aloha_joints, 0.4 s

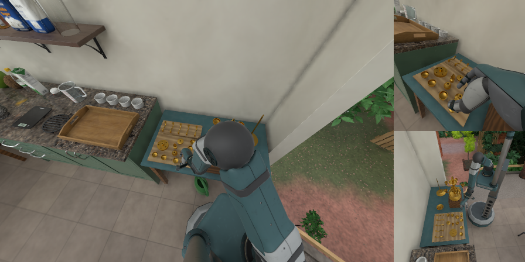R joints -74 43 128 -35 38, 165 488 207, -30 30 -91, 71 71 0, 22, tips 15 20 124, 15 72 125, 6 43 75. Torso joints 791. Base. Head 40 56. Camera -6 219 971, 43 36 -83, 64 -77 0
[-1.294, 0.759, 2.235, -0.613, 0.657, 0.23, 0.015, 0.020, 0.124, 0.015, 0.072, 0.125, 0.006, 0.043, 0.075, 0.791, 0.000, 0.000, 0.000, 0.698, 0.979]

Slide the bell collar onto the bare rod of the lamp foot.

[-1.296, 0.742, 2.239, -0.600, 0.658, 0.23, 0.015, 0.021, 0.124, 0.015, 0.072, 0.125, 0.006, 0.043, 0.074, 0.749, 0.000, 0.000, 0.000, 0.698, 0.979]
